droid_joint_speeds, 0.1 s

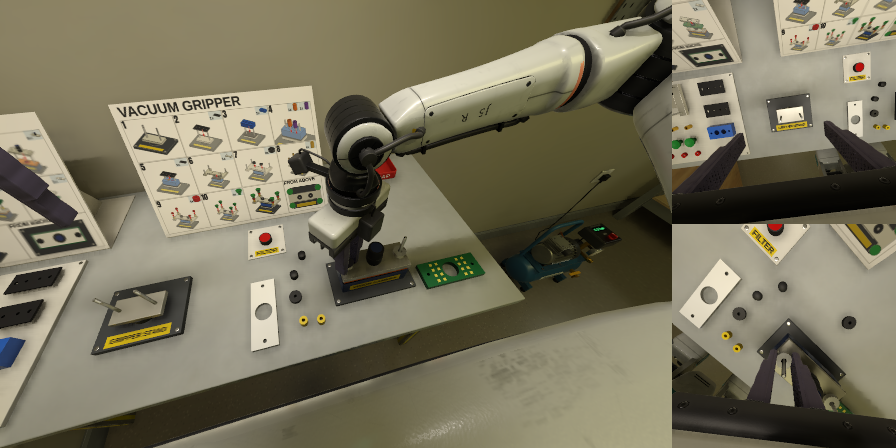R joints 107 31 -104 121 -80 78 52, 348 -92 906, 0 0 -100, 58 -82 0, 23. L joints 126 63 -99 103 112 -109 43, 401 331 1083, 0 0 -100, 0 -100 0, 128. Torso joints 324. Base. Head -14 51. Camera 144 -18 1287, 61 -15 -78, -24 -97 0

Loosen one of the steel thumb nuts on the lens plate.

[-0.14, 0.05, 0.15, 0.02, -0.06, 0.13, -2.10, 1.00, 0.00, 0.00, 0.00, 0.00, 0.00, 0.00, 0.00, 0.00, -0.001, 0.000, 0.000, 0.00, 0.00, 0.00]
